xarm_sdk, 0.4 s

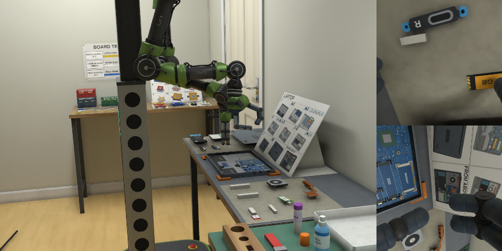R 347 -298 971, 55 -16 -82, 83 5 55, 18, tips 0 -18 129, 12 17 131, -12 17 131. L 321 60 838, -3 -10 -99, 28 96 -10, 115, tips 0 67 146, 12 -65 147, -12 -65 147. Base. Camera -182 -1850 1327, 16 97 -20, 98 -17 -4
right.set_servo_cartesian([346.6, -298.5, 971.4, 146.3, 9.2, 87.3])
right.set_gripper_position(121)
right.move_thumb(0.0, -18.0, 129.4)
right.move_index(11.5, 17.0, 131.0)
right.move_middle(-11.5, 17.1, 130.9)
left.set_servo_cartesian([321.4, 59.8, 837.8, -174.1, 0.2, 163.9])
left.set_gripper_position(777)
left.move_thumb(0.0, 66.9, 146.1)
left.move_index(11.5, -65.5, 147.4)
left.move_middle(-11.5, -65.5, 147.4)
base.move(0.0, 0.0, 0.0)

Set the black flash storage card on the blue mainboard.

right.set_servo_cartesian([346.7, -298.4, 971.3, 146.3, 9.2, 87.3])
right.set_gripper_position(124)
right.move_thumb(0.0, -18.1, 129.3)
right.move_index(11.5, 17.7, 130.4)
right.move_middle(-11.5, 16.9, 130.8)
left.set_servo_cartesian([322.7, 64.1, 861.9, -177.5, 4.0, 147.8])
left.set_gripper_position(560)
left.move_thumb(0.0, 49.0, 145.6)
left.move_index(11.5, -48.2, 146.8)
left.move_middle(-11.5, -48.2, 146.8)
base.move(0.0, -0.1, 0.0)
